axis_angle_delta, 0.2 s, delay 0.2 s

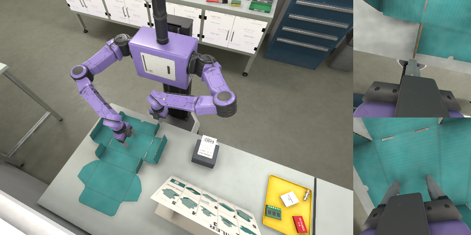R 502 -35 27, -1 17 -99, 100 2 0, 70. L 328 80 46, 0 0 -100, 3 -100 0, 0. Base. Camera 774 388 958, -47 -21 -86, -38 93 -2

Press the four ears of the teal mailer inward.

right position: -0.1 0.2 -1.9; rotation: 0.34 -0.42 0.84 1.0
left position: 0.0 0.0 -0.6; rotation: -0.73 -0.67 -0.09 0.2
base: 0.0 0.0 0.0
